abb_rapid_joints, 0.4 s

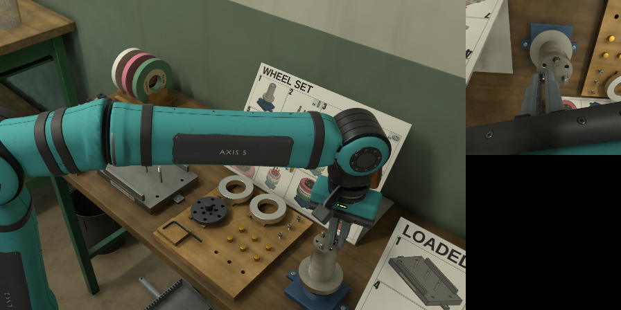R joints 59 2 94 0 84 -59, 380 -534 996, 0 0 -100, 0 100 0, 7. Base. Camera -211 -608 1644, 70 34 -62, 44 -90 0
MoveAbsJ [59.2,2.2,93.5,0.2,83.8,-59.3], vmax, fine, tool0;
g_MoveTo 6.5;
Set_base [0.0,0.0,0.0];

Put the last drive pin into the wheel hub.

MoveAbsJ [59.2,2.3,93.5,0.1,83.8,-59.3], vmax, fine, tool0;
g_MoveTo 21.5;
Set_base [0.1,0.2,0.0];
